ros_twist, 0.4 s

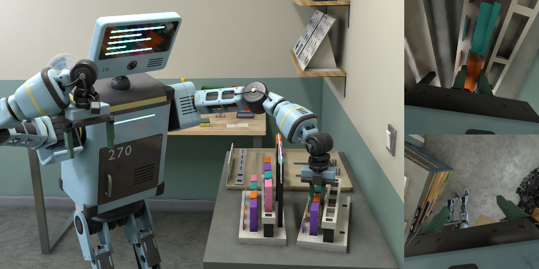R 380 -299 411, 0 -1 -100, 0 -100 1, 110. L 592 430 101, 0 1 -100, 84 55 0, 23. Base. Camera 1597 -899 833, -74 61 -28, 64 77 -3

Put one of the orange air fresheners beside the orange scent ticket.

right_twist: {linear: {x: 0.000, y: 0.000, z: 0.000}, angular: {x: 0.00, y: 0.00, z: 0.00}}
right_gripper: {position: 0.110}
left_twist: {linear: {x: 0.000, y: 0.000, z: 0.000}, angular: {x: 0.00, y: 0.00, z: 0.00}}
left_gripper: {position: 0.038}
cmd_vel: {linear: {x: 0.000, y: 0.000}, angular: {z: 0.000}}
